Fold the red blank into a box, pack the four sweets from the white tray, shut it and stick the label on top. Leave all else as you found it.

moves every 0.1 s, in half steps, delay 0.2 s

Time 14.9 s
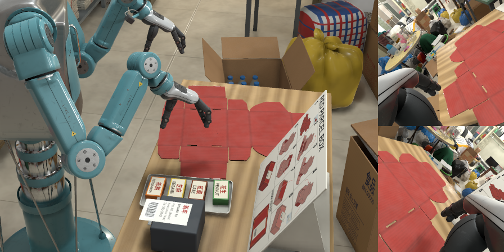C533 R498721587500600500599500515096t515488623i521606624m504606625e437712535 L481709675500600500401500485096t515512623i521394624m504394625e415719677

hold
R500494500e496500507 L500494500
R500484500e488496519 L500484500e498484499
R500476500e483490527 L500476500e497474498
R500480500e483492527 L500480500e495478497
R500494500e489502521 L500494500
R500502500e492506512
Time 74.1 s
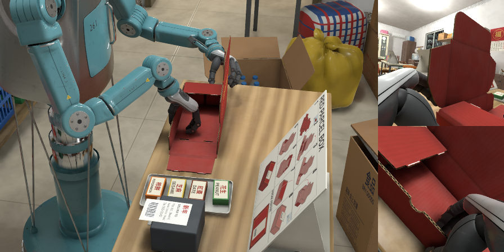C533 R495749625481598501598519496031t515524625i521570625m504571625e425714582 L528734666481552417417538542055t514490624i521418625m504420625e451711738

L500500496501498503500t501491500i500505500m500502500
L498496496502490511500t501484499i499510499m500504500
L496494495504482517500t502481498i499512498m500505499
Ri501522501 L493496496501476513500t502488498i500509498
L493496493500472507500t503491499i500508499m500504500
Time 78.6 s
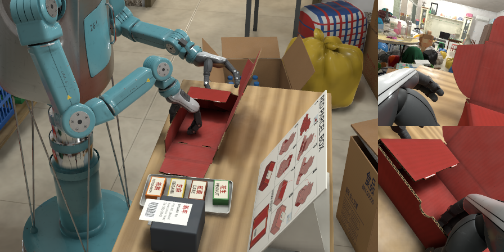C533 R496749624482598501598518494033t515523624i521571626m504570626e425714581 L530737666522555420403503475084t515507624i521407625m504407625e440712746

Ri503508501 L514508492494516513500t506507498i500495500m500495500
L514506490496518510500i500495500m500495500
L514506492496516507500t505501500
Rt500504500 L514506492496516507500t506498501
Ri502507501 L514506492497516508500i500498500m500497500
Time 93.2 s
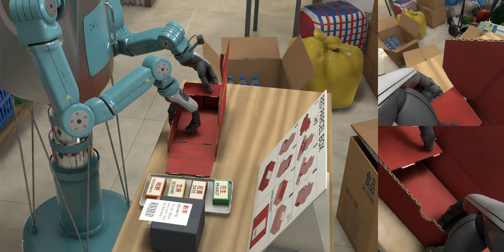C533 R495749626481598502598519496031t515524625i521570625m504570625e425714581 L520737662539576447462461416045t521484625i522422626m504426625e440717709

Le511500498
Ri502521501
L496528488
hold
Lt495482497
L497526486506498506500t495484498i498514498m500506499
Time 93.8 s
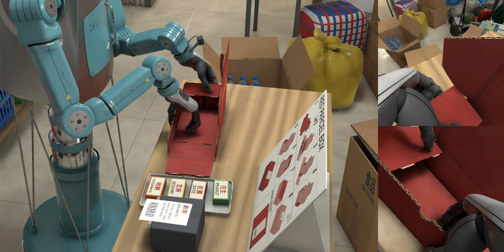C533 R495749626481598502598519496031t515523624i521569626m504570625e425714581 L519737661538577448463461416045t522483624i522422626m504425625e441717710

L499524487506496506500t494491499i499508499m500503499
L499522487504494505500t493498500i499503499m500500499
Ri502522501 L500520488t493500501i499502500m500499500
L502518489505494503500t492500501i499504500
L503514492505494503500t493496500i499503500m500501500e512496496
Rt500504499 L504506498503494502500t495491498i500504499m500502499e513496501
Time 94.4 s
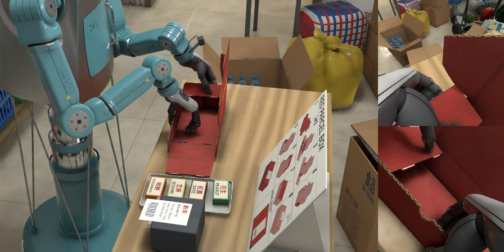C533 R495749625481598502598519496031t515523624i521569625m504570625e425714581 L519738660538578449466461415048t521486625i521421626m504423625e441717708

L505502503502494501500i500503499
L506502499507494500500t498491499
L503504495513496499500e518496495
Ri501523501 L501506491517496499500t498492499
L501508491519496500500m500502500e526492493
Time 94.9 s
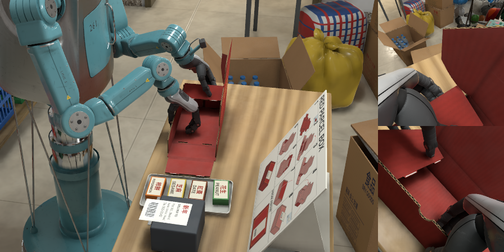C533 R495749625481598502598519496031t515523624i521569625m504570625e425714581 L519738659539580454469465412046t518484624i521422625m504423625e445716707

L500510493519498500500e525492494
L499512494517498499500e522492495
L496514495516498501500e520494494
Rt500505500 L498512496515498502500t498494500i500503500m500503500e520494494
L498512499512498503500i500504500e514494492
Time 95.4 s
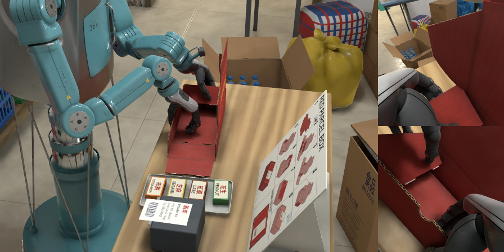C533 R495749626481598502598519496031t515523624i521569625m504570625e425714582 L518740658540586468471479407042t518481624i521423625m505424625e451714705

L498514499512498503500t497496500
L498516499510500504500
L497514501508500505500t496494499i499503500m500502500e511496498
Rt500504499i501523500 L499512502508498505500i500503500m500502500e513496499
L501510503508498503500t498495499m500502500e509496496
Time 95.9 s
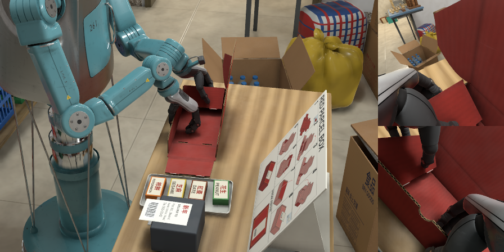C533 R495749626481598502598519496031t515524625i521570626m504570625e425714582 L517742658538589476472487405036t517477624i521427625m505427625e453713704

L499508502506500502500t499495500i500502500m500502500
Ri501523501 L502504501t499495500i500502500m500502500
Li500502500m500502500
Lt499494499i500504500m500503500
Rm500500501 Lt499493498i500504499m500503499
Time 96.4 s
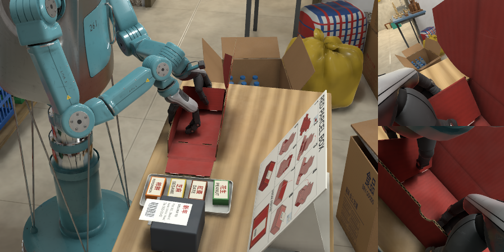C533 R495749626481598502598519496031t515524624i521570624m504570625e425714582 L516744658537591481473491404029t517474624i521430625m505430625e455713703

Ri501522502 Lt499493498i500504499m500503499
Lt499496499i500503499
Lt499500500i500501500m500501500
hold
R499524497501500506500m500501500 L503504499499496502500t500499500
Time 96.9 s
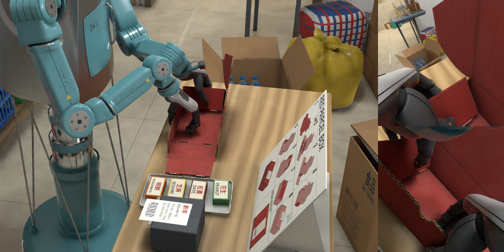C533 R495749626481598502598519496031t515524625i521570625m504569626e425714582 L516744658537591481473491404025t516471624i521431625m505432625e455713703

R499524494508500505500t501503499i502523501 L502506501497492501500t499503501i500499501m499499501e504498498
R497524493514500504500 L502508501497488498500t499499500i500501500m499500500
R499524494515500502500t500503499 L502508504497488498500t500494499i500504499m500502499e506498502
R499524494515500502500i502522501 L502508504497488498500t500491498i500505499m500503499e505500503
R499524494514500504500 L502508504496488495500t500494499m500502500e501500503
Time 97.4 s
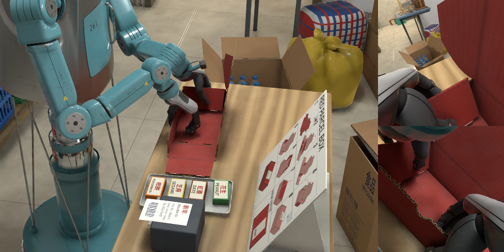C533 R495749625482598511598518498031t516523624i521570625m504569624e422714579 L516745658539590481480488403025t516472624i521432625m504432625e455712703

R496524495516500505500m500502502 L502508504496492495500m500502500e493502503
R496524495517502504500i502520501m500503502 L501506506497496493500t501496499
R498524496511502505500 L503506507497498493500i500501500m500502500
R497524498506500506500t498505500i501516501m500504503 L503506507497498493500t500495499i500502500e484508506
Rt497505500i500514501 L503506507498498492500t500496499i500501500
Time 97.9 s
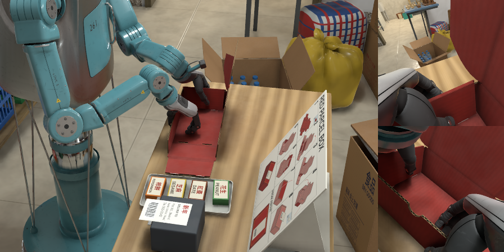C533 R495749625484596524599516500034t517523624i522575626m504568624e418714576 L516746660545587481485486402018t515468623i521436625m504435625e454713704

Ri500513501 L501504506496498491500t501493498i499503499m500501499e479508503
Rt497505499i500511500m500505503 L502504504t501492498i499503499m500502499
Ri500510500 Lt501491497i500504498m500502499
Rt497505499i500509500m500506504 Lt501491497i500504499m500502500
Ri499508500
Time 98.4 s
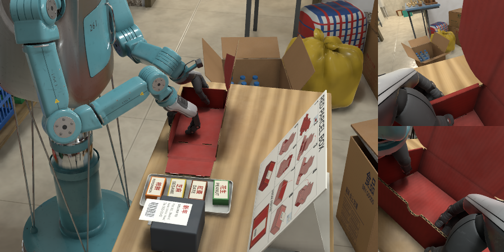C533 R495749625485596525599516500034t516523625i522576627m504568624e417714576 L516746661550584479486485402011t516464623i521440623m504438624e450714705

Ri499507500m500507504 Lt501491498i500502500m500502500
Rt496506498i499505500m501508504 Li500502500m500502500
Ri499503500 L503502502t501490497i500503499m500502499
Rt496507498i499502500m501509504 L503504502t501490497m500503500
Ri499501499m500510504 L503508502i500504499
Ri499500500 L503510502t501489497
Ri499498500m500511505 L503512502
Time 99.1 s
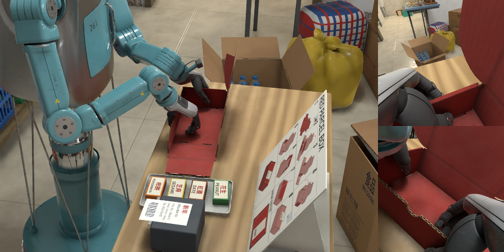C533 R495749625485596524599516500035t516522624i521576626m504567624e417714576 L516746660550584479486485402006t516463623i521443623m504441624e450714705

Rt496508499i499497500m500512505 L503514502t501488496
Ri499496500 L503514502
Ri500494499m500513505 L503516502
R496524500t496508498i500495499 L503518502
Rt496508498m500514505 L503520502
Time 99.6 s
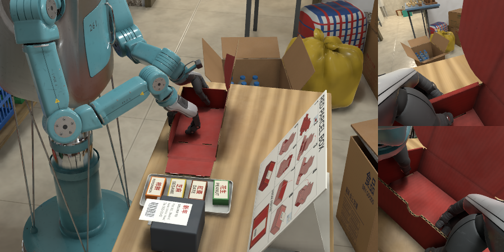C533 R495749625485596524599516500032t515523625i521573626m505568624e418714576 L516747660551583479485484402005t516463623i521443623m504441624e450714705

L503518502
Rt496509498m499515505 L503518502
L502518504
Rm499515506 L502520504
Rm499516506 L502520504
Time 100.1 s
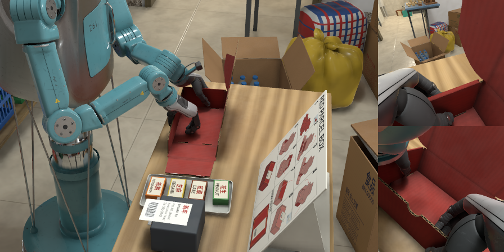C533 R495749625485596524599516500031t515523624i521570625m504568624e418714576 L516748660551583479485485402005t517463623i521443623m504441624e449715705

L503520502
Rm499517506
hold
Lt499488496
Rm500518506
hold
L501516503502500501500
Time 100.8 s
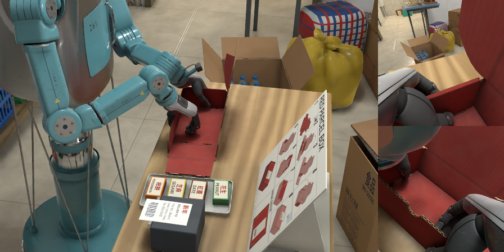C533 R495749625485596524599516500031t515523624i521570625m504568624e418714576 L517749660551583479485485402005t517463623i521443623m504442624e449715705

R497524498506500506500m499519506 L501516503501500498500
R498524496508500505500 L501516503500500496500
R498524496511498505500 L501516503499500494500
R498524496510498506500 L501516503499500494500
Rt497509498m500520506 L501516503500500496500
L501516503500500496500
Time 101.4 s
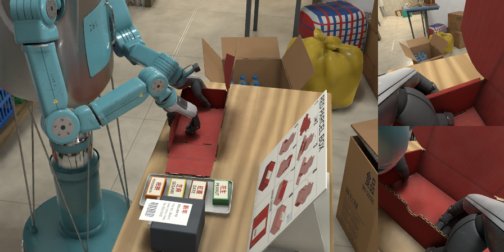C533 R495749625485594530599515501031t515524624i521570625m504569624e416714575 L516749660556580479484485402005t517463623i521443623m504442623e448715706

L501516503499500494500t498488495
L501516503499500494500
L501516503499500494500
hold
L502514501500500500500m500499501
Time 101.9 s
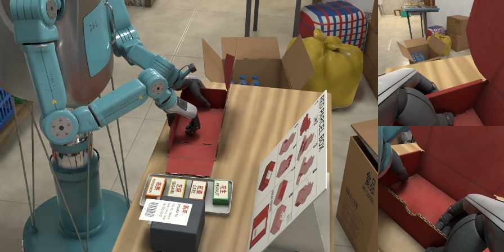C533 R495749624485594530599515501031t515524624i521570625m504569624e416714575 L516750661561576478483485403005t517463623i521444623m504442623e446716707

Rt497508498m500521506
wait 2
Rm499521506 L503504502t497489497i500502500m500499502
L506496502t497490497i500501500m500498502
L506488502t497492498i500501500
L508482503
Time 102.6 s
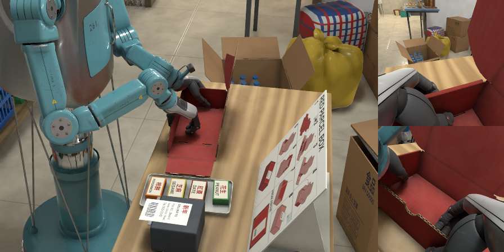C533 R495749624485594530599515501031t515523624i521570625m504568624e416714575 L516749660561576478483485403006t516463623i521443624m504441624e446716707

Rm499522506 L509482501t501493498i499500500m500501499
L510486499t503493498
L512496500t504492498i500501500m500502500
L512504500
Rt498508499m499522506 L512510500
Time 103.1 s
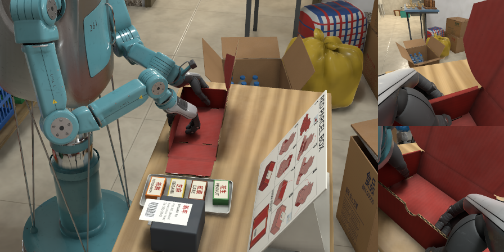C533 R495749625485594530599515501031t515524624i521570625m504569624e416714575 L518746660561576478483485403007t512463623i520442624m504441624e447715707

L514514500t505493498
L514516500
L514516500m500501500
Rt498506498 L514516500
L514516500
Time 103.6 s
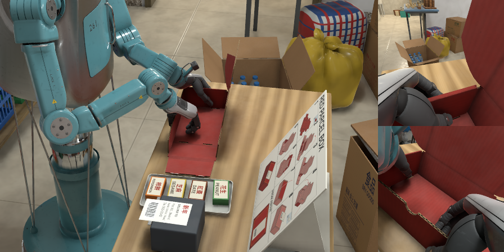C533 R495749625485594530599515501030t515525625i521570625m504570625e416714575 L520748660561576478483485403006t514463623i521443624m504441625e448715706

L513516501
L513516501
Rt498505499 L512516500
Lm500498502
hold
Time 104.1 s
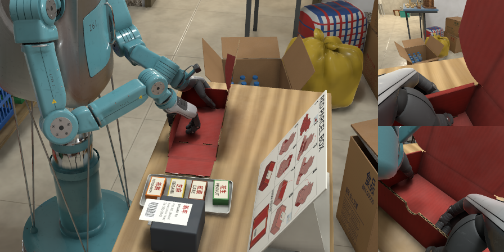C533 R495749625486594530599515501030t515525624i521570625m504570625e416714575 L521750660562576478483485403006t515464624i521443624m504443623e449715706

hold
Rt498504499 L507514500499500497500t502488496i500503499m500499502
L507514500499500494500t503487496i500504499
L507514500499500494500t503486496
L507514500499500494500
L506514502500498493500
Rt499503499m498521505 L506514502498498492500t503487495e502500508
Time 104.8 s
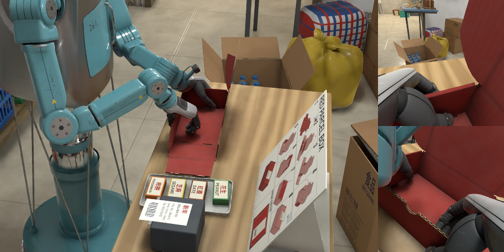C533 R495749625485594530599515501030t515525624i521570625m504570625e416714574 L521749660564574477483485403005t515463624i521444624m505443623e448715706

L504514500498498492500
L504516500499500490500t502489497m500502500
L503516502499500487500
Rt499503500 L502516501500498486500
L502516501500498486500
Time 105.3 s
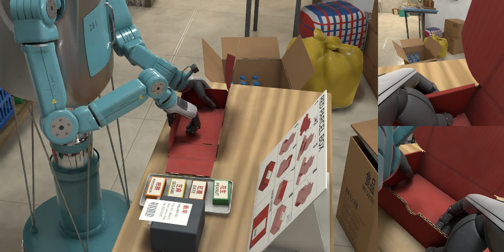C533 R495749625485594530599515501031t515524624i521570625m504570625e416714575 L521749660565572476482485403005t514463624i521444624m504442624e448715708

L502516501498498485500t503489496
Lt503489496
hold
hold
L497514501503486495500t504481493i499508497m500505498
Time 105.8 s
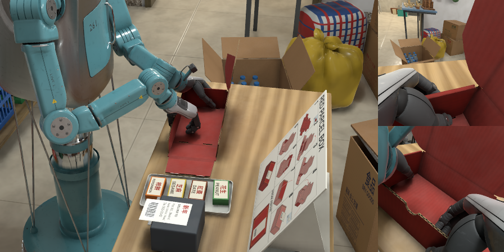C533 R495749625485594530599515501031t515524625i521570625m504570625e416714574 L521749660567570476481484403005t513463624i521444624m504442625e448715708

L496510500505476503500t505473488i499514494m500508496e512492467
R497526498501500506500 L492506497507474507500t505474488i499512494m500507496e525488464
Rt500503499 L489500498509474513500t504478490i500508496m500505497e533482464
L489494498511478519500t503482493i500504498m500503498e535480468
Rt501503499 L489488498513488520500t503488496i500504498m500503498e532482475
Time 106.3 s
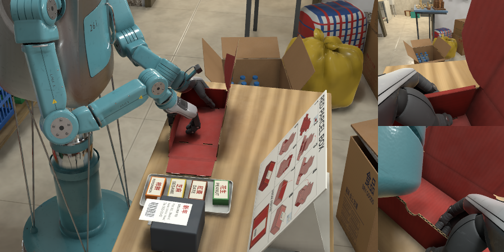C533 R495749625486594531599515501031t514524625i521570625m504569625e416714574 L520749660562577487496486401004t513462623i521445624m504442625e453713702

L491486499513506517500t501497499i499503499m500503499
L494486501510520514500t500502500i499502499m500502499
Rm498523506 L493488503509528508500t500502500
L496492502507530507500e489510529
Rt502505500m498524505 L499498502506532506500t502500501i501497501m500499501e481512526
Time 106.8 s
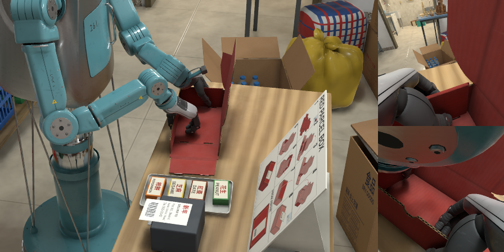C533 R495749625485594531599515501032t514523624i521570625m504569625e416714574 L517746661551586492490496401008t513464623i520442624m504441625e457711703

L501498503506532506500t501497499i501499500m500500501e478512527
L501498503505532503500t500498500i500501500m500500499e478512527
L502498504505532503500t499500499m500500499e480510528
Rt502505499m498524505 L501498506506532506500e481510526
L500498504506532506500t499499499e482508524
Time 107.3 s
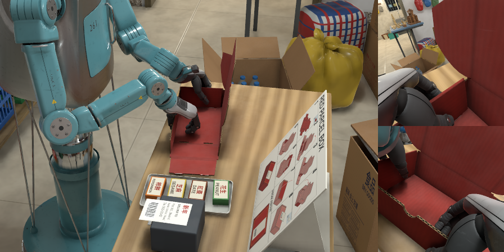C533 R495749625485594531599515502032t514523625i521570625m504569625e416714574 L516745661543589482461500408011t515466624i521440625m504441624e452714709

Rt503505499 L501500503507532507500t499499499i500501499m500499500
L501498503507530507500t498501499i500498499m500497500
Rm497525505 L501498503508530505500t498503499i499496499m500495500
L501496503511530505500m500497500
L501496503512530503500t498507500i500493500m500493500
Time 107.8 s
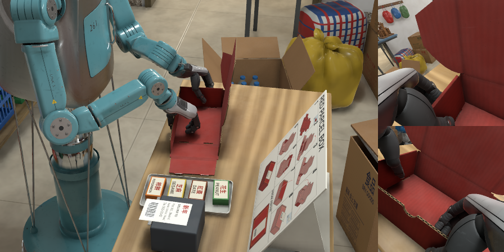C533 R495749625485594531599515502031t515523624i521570625m504569625e416714574 L516745662532592478437503422017t515470624i520438624m504438624e451715717

L502494501514530500500t499506501i501496501m500495501
L502492501518526495500t500509501i501493501m500492501e501498517
L503490499519522489500t500507501e491502506
Rt503506499 L501492498520518484500t499505500e491502506
L502492497521518482500t499503499i500497500m500498500e494502506
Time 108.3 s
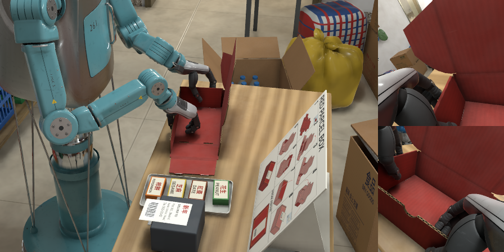C533 R495749625485594531599515502031t515523624i521570625m504569625e415714574 L515742663530594484420515442038t516481625i521429625m504428625e452714722

L502490497520516484500t498504499i500495500m500496500e497502505
Rm497526505 L504490498517514485500i500496500
L504490498516512486500t498505499i500494500m500494500
L504492498515510488500t498503500
L506492499514508490500t498504500i500495500m500495500
